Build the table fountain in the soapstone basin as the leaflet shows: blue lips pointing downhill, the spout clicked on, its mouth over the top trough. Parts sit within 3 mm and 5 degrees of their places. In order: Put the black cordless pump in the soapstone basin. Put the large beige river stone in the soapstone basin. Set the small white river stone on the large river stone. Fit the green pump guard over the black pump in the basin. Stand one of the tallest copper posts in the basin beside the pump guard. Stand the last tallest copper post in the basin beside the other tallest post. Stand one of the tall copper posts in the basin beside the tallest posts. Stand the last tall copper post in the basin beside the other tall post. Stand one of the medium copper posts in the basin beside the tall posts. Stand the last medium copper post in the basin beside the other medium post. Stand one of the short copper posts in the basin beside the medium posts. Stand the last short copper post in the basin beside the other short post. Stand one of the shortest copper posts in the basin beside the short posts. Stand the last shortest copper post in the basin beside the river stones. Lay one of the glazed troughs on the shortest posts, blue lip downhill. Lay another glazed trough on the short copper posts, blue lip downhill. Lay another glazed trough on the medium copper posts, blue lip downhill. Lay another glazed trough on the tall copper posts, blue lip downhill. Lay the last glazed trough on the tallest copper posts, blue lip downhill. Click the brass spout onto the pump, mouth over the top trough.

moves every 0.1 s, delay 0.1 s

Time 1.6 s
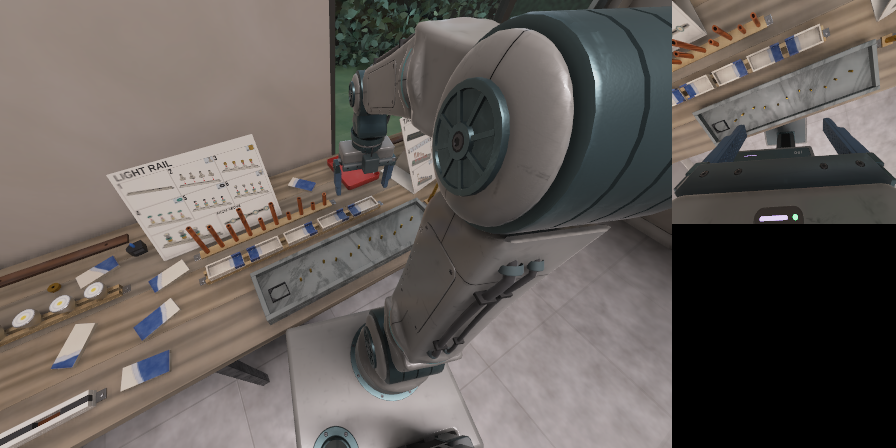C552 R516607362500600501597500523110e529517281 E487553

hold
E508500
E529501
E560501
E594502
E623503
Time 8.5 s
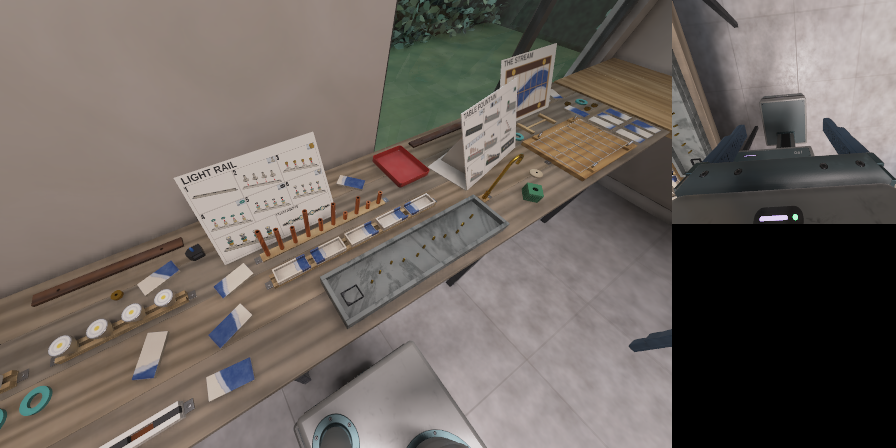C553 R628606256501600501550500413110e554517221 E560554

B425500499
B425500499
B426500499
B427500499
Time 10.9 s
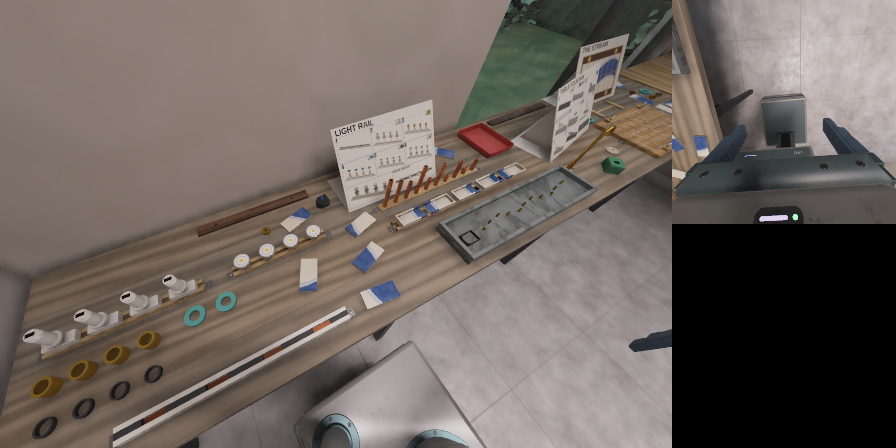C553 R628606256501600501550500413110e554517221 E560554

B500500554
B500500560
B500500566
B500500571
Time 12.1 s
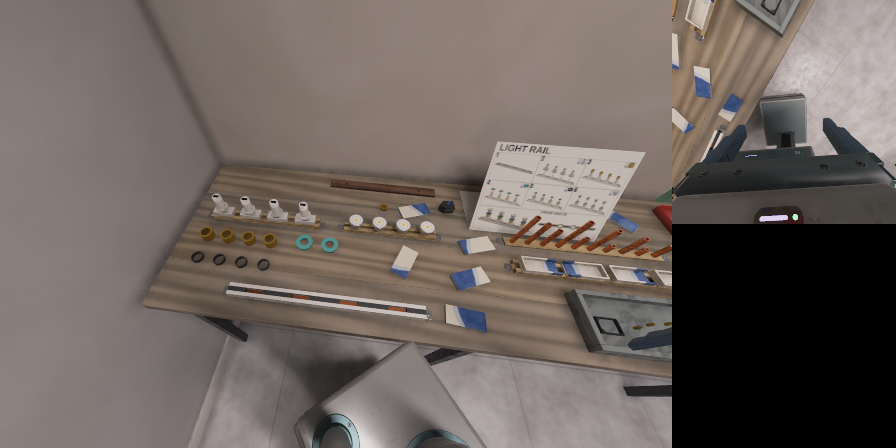C553 R628606257501600501550500413110e555517221 E560554

B500500586
B500500585
B500500582
B500500579
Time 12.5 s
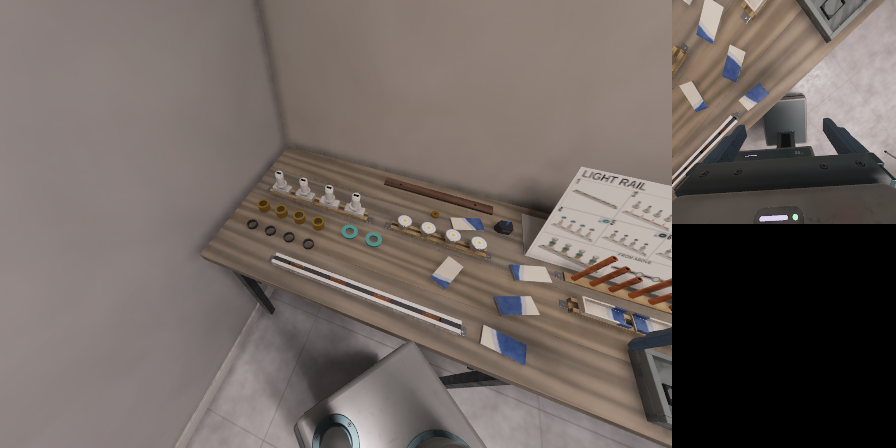C553 R628606257501600501550500413110e554517221 E560554

B500500575
B500500571
R500500499 B500500566
B500500560
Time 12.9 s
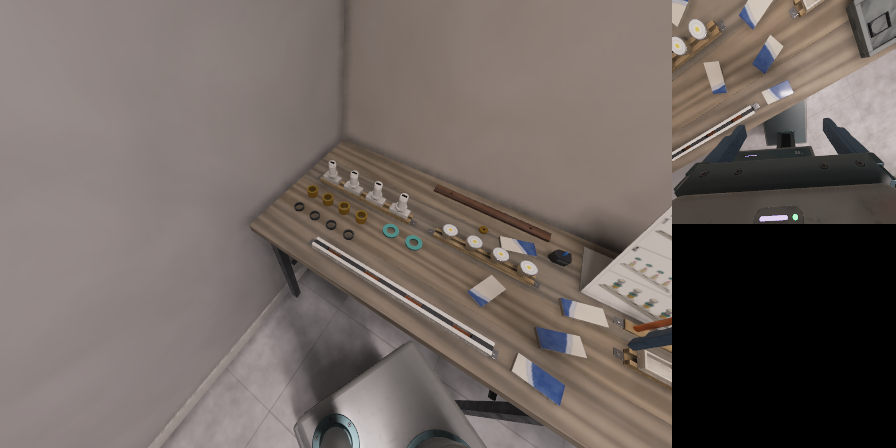C553 R628606257501600501550500413110e555517221 E560554

B500500554
B500500547
B500500541
B500500533
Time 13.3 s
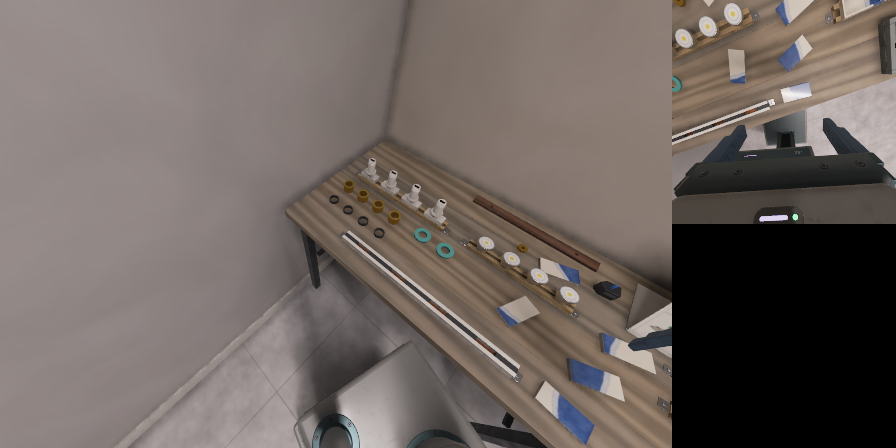C553 R628606257501600501550500413110e555517221 E560554

B500500526
B500500519
R500500499 B500500511
B501500504
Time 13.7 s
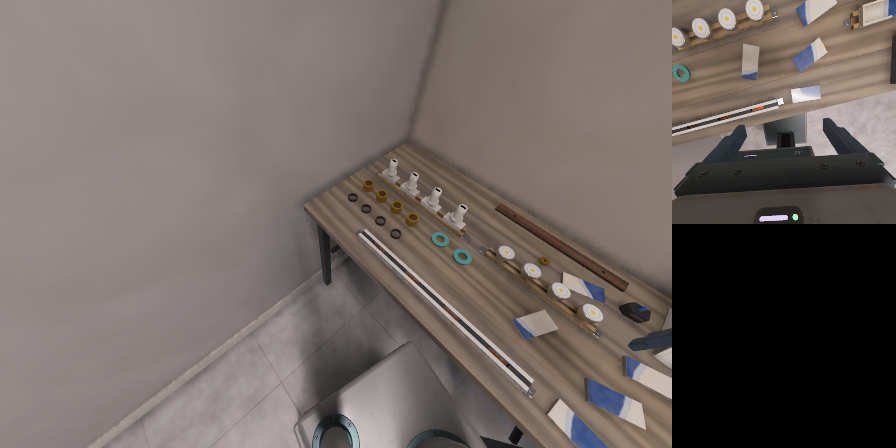C553 R628606257501600501550500413110e555517221 E560554

B508500500
R501500500 B515500499
B515500499
hold
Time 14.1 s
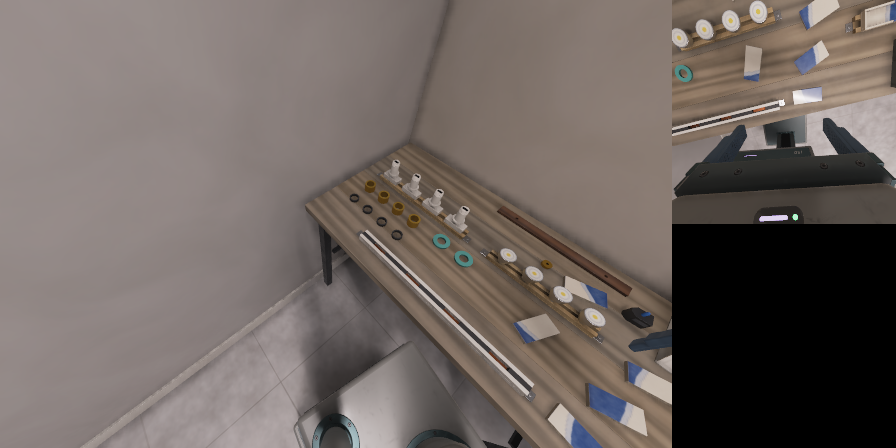C553 R628606256501600501550500413110e555517221 E560554

hold
hold
hold
hold
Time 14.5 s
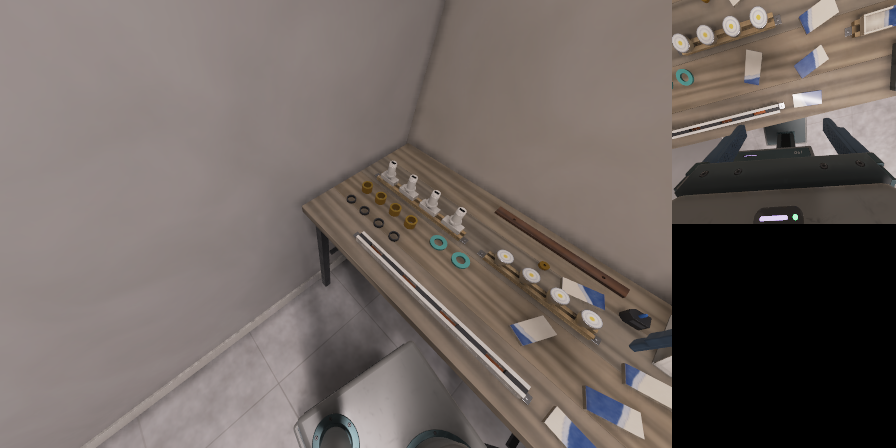C553 R628606256501600501550500413110e555517221 E560554

hold
hold
hold
R512501507500508500460
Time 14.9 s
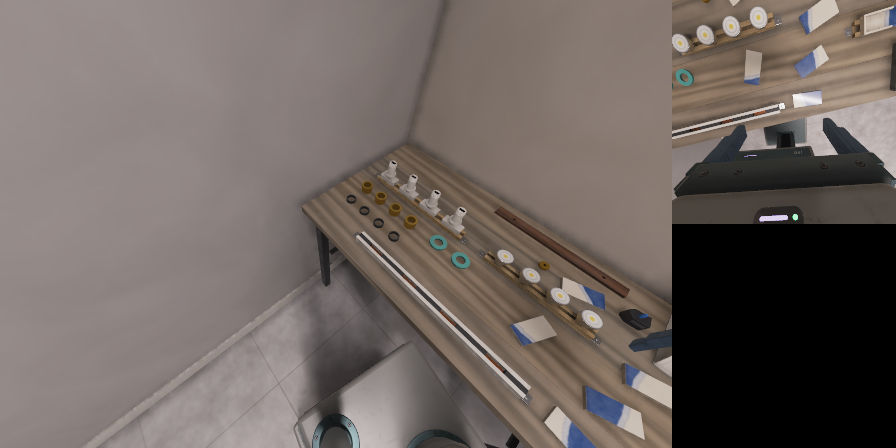C553 R628606256501600501550500413110e555517221 E560554

R525504514500517500460
R538510522499523500460
R545516526499527499479
R548522528498527498500
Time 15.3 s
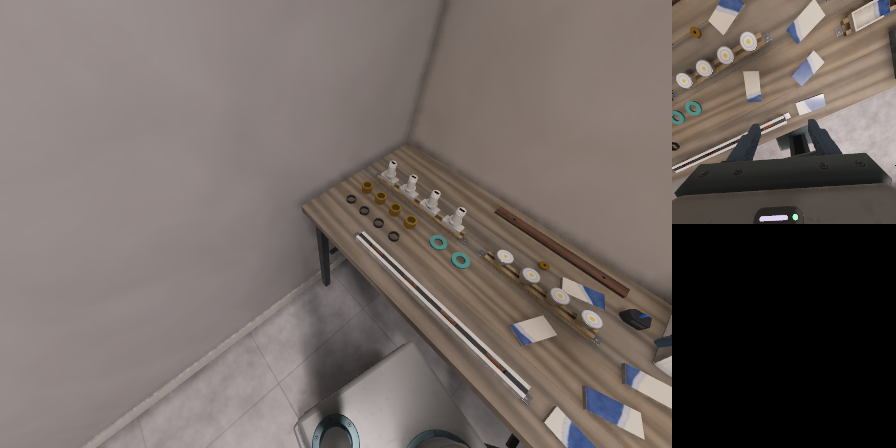C553 R640609263500600500527500404052e564518226 E560554

R548527528498526497500
R547530527499524496500
R546532526499522496500
R545535526498520496500
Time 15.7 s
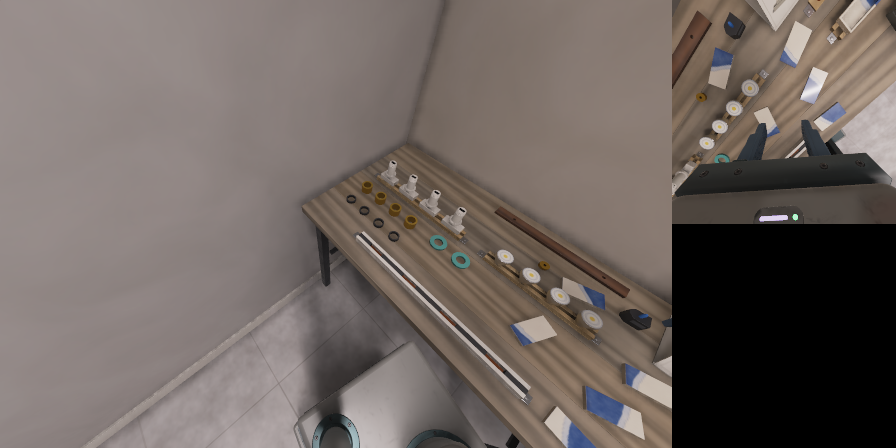C553 R660620275503600497490497401049e584526238 E560554

R544538526498519496500
R542539525499518495500
R542539523499517495500
R541540523499515495500
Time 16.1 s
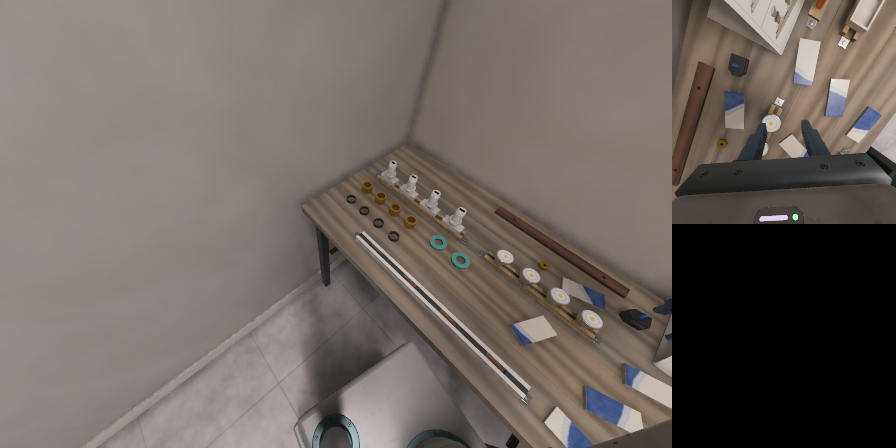C553 R678636286506600493462496407049e601540252 E560554

R541542523499514495500
R539542523499514495500
R539542522499514494500
R536541521499512494500
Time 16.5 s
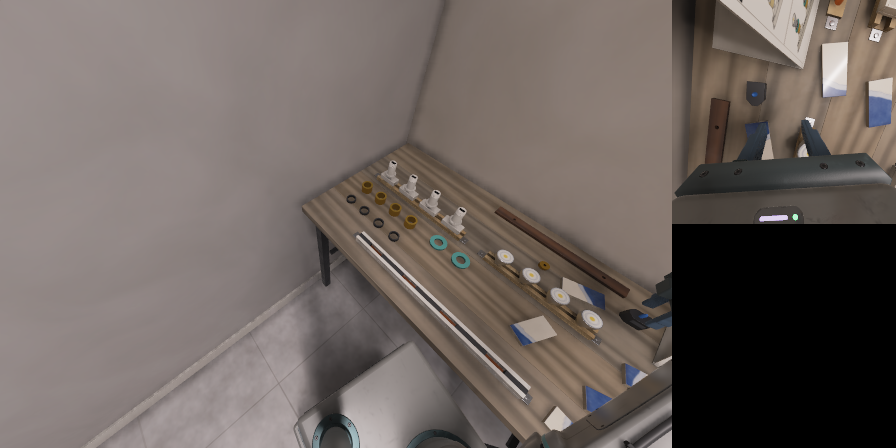C553 R694653295510599490443497418049e615560264 E560554

R533538519499510495500
R525529514499508496500
R517519509500505497500
R508509505
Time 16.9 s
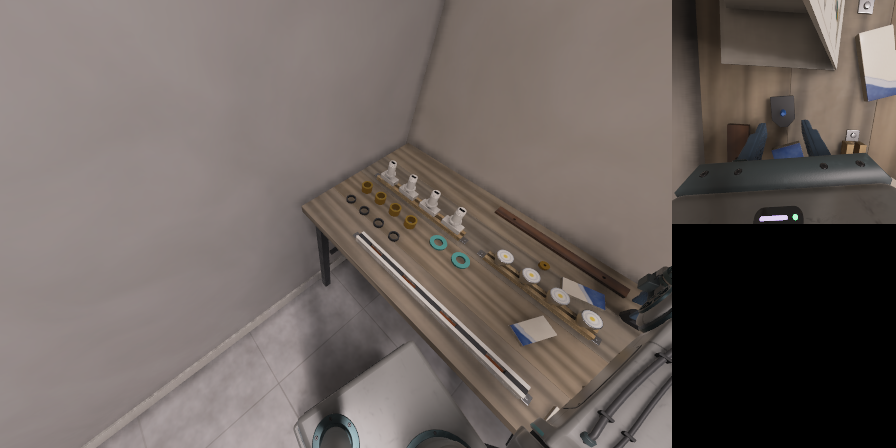C553 R707667302513598486432499427049e623584271 E560554

R503503502500501499500
hold
hold
hold
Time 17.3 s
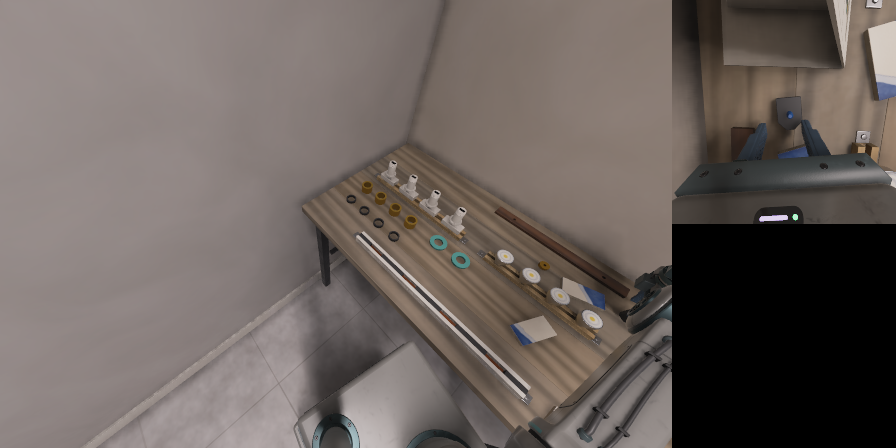C553 R708669303514598486431500428049e625589271 E560554

hold
R500499500
R501499500
hold
hold
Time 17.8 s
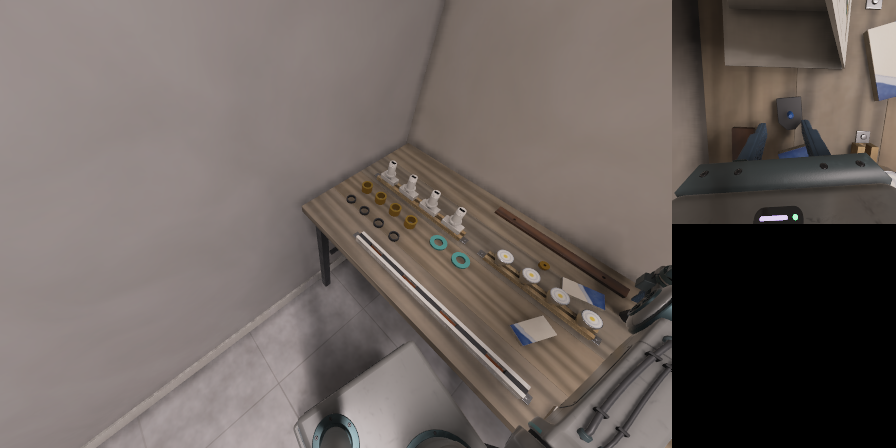C553 R708668303514598486431500428049e625589271 E560554

hold
R502501491
R505503483
R506509484
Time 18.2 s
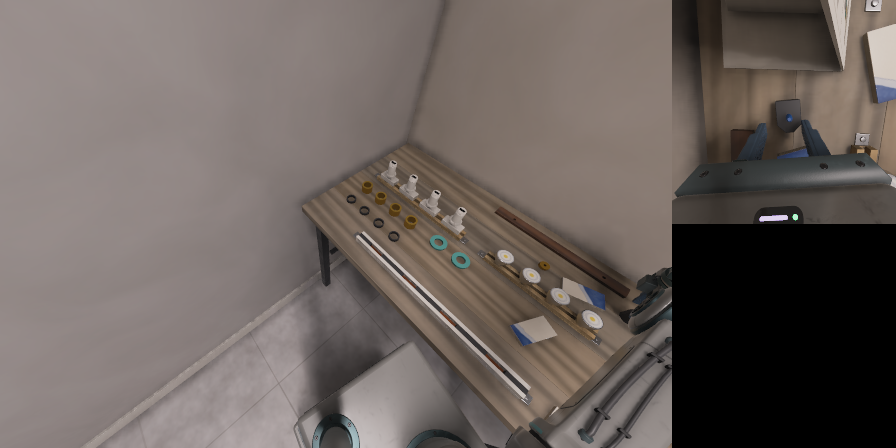C553 R709669301515598486431500428049e625588271 E560554

R504515491
R501512497
R500504499500500500478
hold
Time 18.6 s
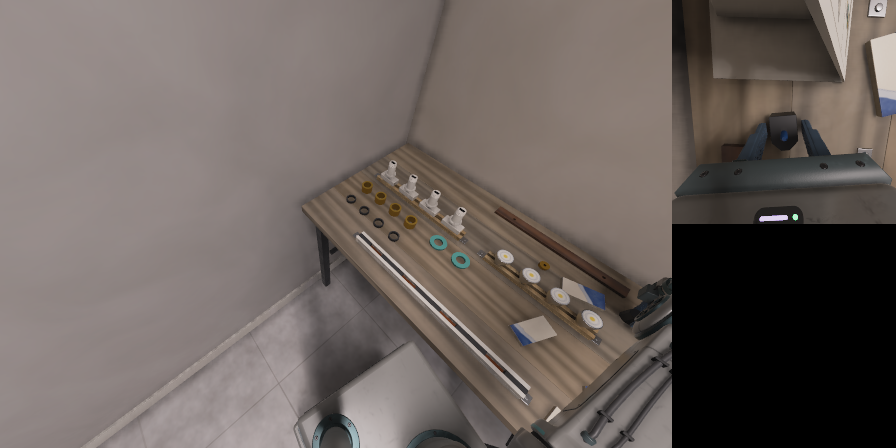C553 R710673297514598486431500428040e627589269 E560554

hold
hold
R500499500
R500490500
R500479500
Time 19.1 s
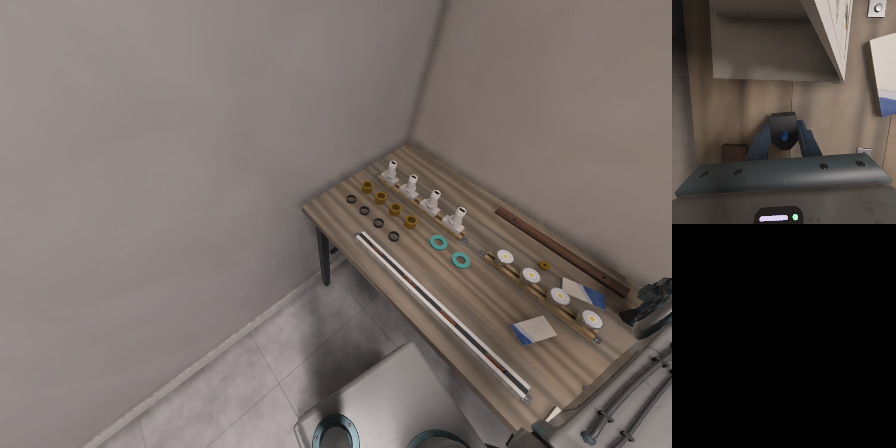C553 R710673297514598486431500428035e627589269 E560554

R499470499500499500500
R497467498500498500500
R493464496500494501500
R487461493500490501500
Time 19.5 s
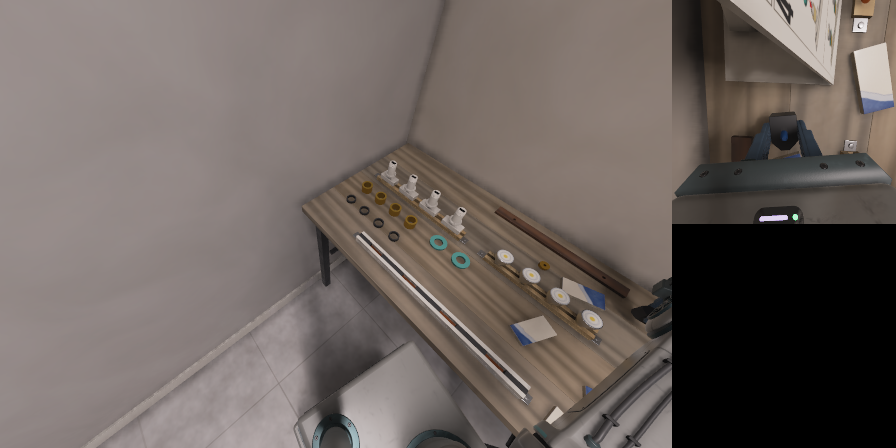C553 R710663297515598486432500427035e625583268 E560554

R479461488500484500500
R472464484500480500500
R473470485500480501500
R479478488500484501500
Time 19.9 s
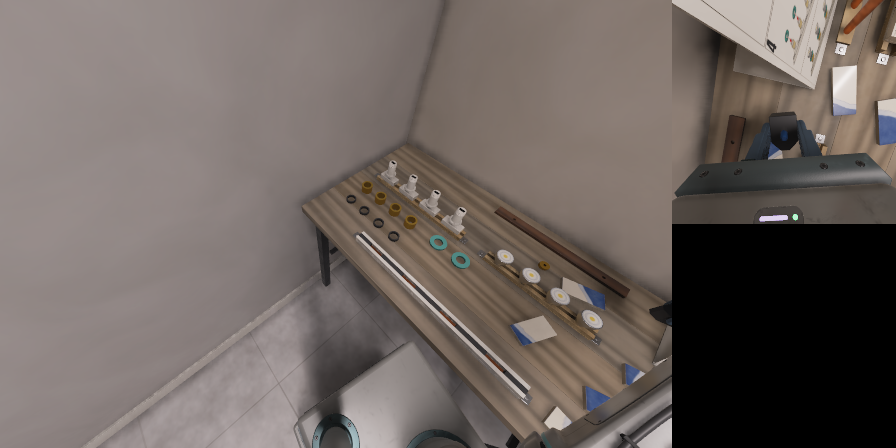C553 R702647292518598490449500414035e616562264 E560554

R489489493500491501500
R495496497
hold
hold
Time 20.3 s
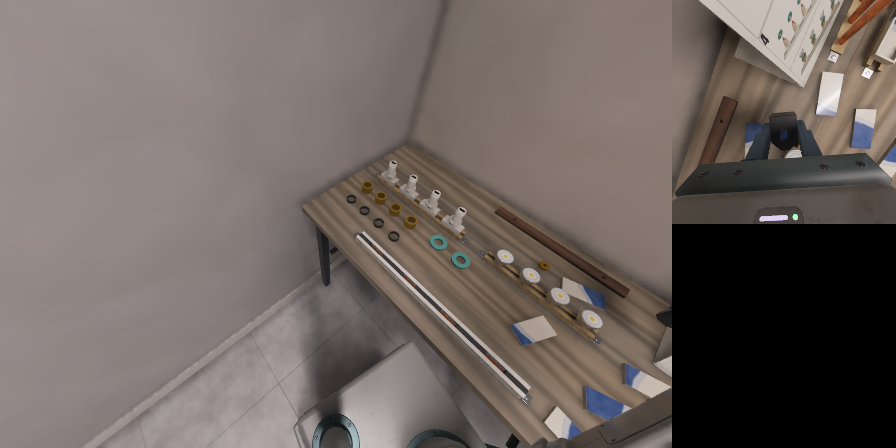C553 R696641289518598493463500407035e611552259 E560554

B499500500
B492500500
B481500500
B474500500
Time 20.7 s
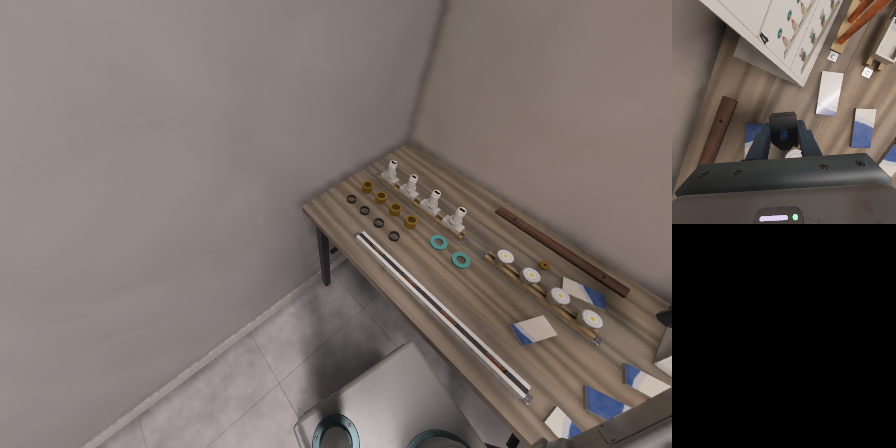C553 R696642289518598493463500407035e611552259 E560554

B480500500
B492500499
R503502502500500500500 B500500493
B502500485
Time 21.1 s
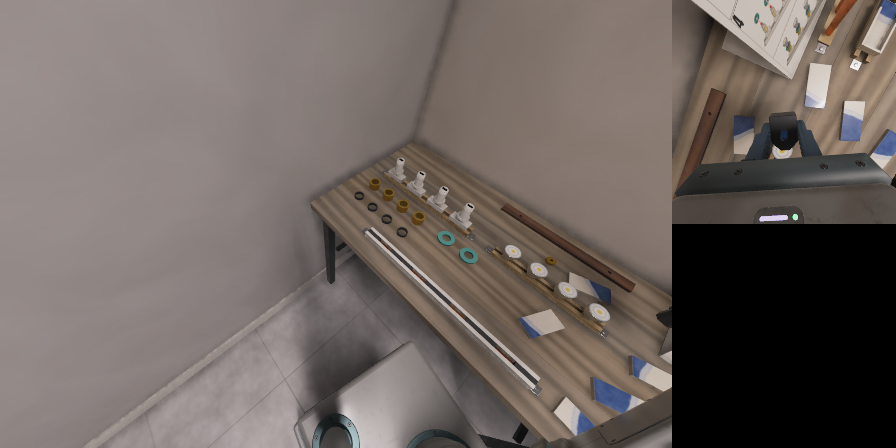C553 R696641289518598493463500407035e612552259 E560554

B501500476
R500499498 B500500468
B500500461
B500500454
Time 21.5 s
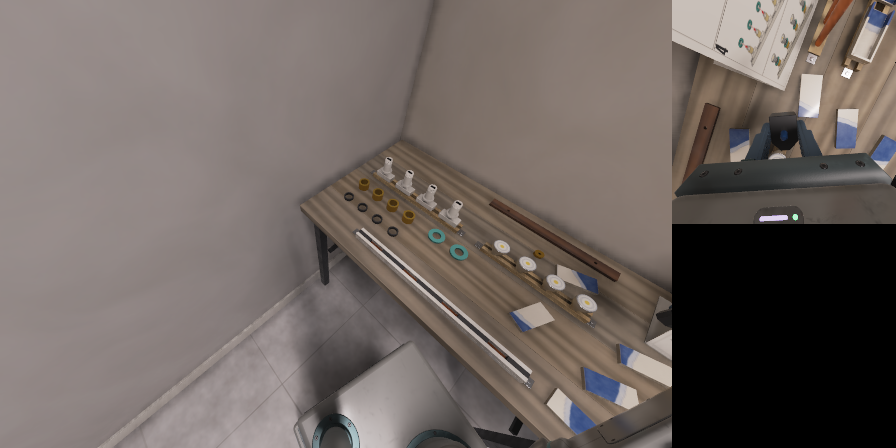C553 R696641289518598493463500407035e611552259 E560554

B500500448
R500500499 B500500442
B500500437
R501499499 B500500431
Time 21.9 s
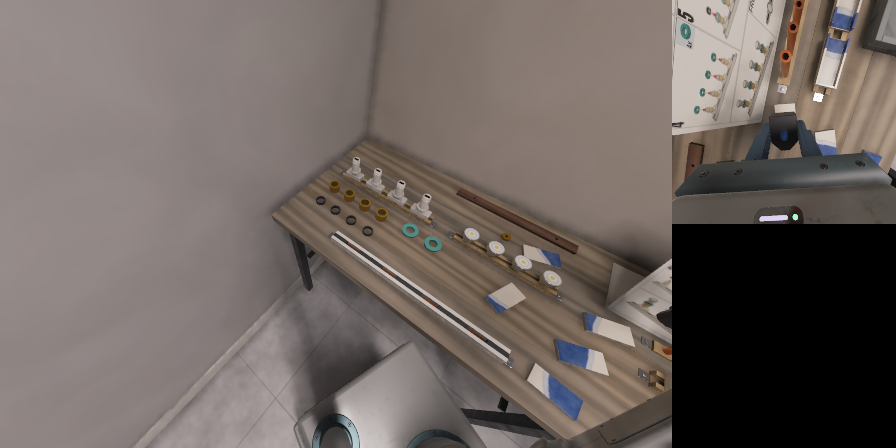C553 R696641289518598493463500407035e613552257 E560554

B500500426
B500500422
R500500499 B500500419
B500500416
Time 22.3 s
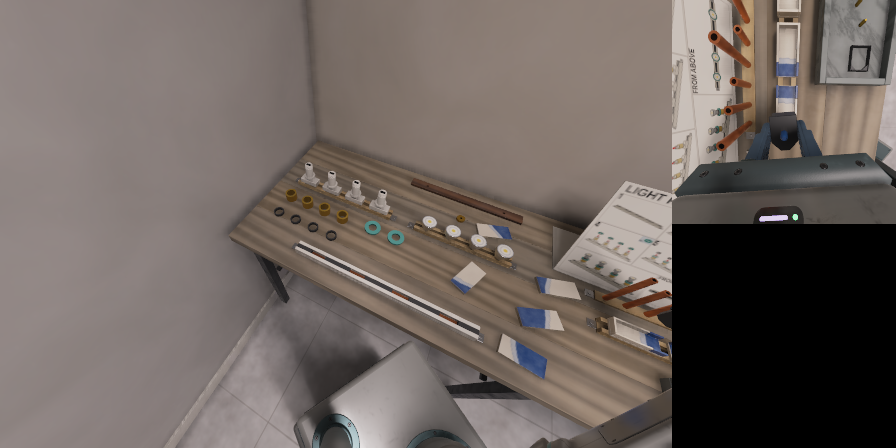C553 R696641289518598493463500407035e611552259 E560554

B500500414
B500500413
B500500412
B500500412
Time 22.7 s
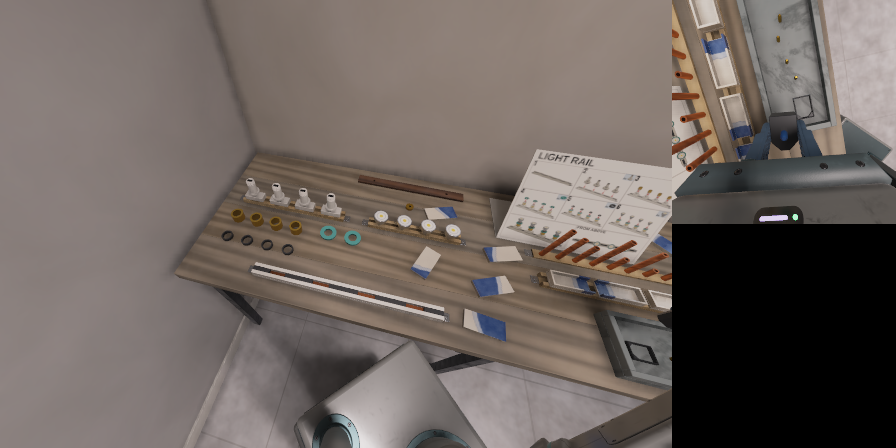C553 R696641288518598493463500407035e612552259 E560554

B500500413
B500500415
B500500418
B500500421
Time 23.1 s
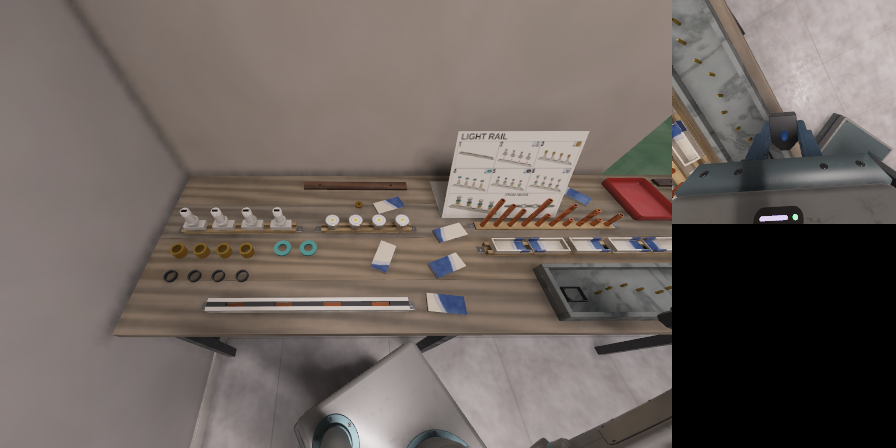C553 R696641288518598493463500407035e612552259 E560554

B500500425
B500500429
B500500435
B500500441
